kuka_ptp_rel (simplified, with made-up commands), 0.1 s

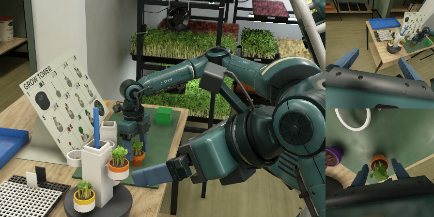R joints 82 68 -96 89 -87 80 56, 441 -404 51, -9 7 -99, -58 -81 0, 64. L joints 57 74 -3 123 -73 85 9, 384 271 439, 63 -54 -56, -66 -75 0, 110. Torso joints 395. Base. Camera 424 759 737, -5 -91 -41, -100 3 4

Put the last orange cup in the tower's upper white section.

R: GRIP(47.2)
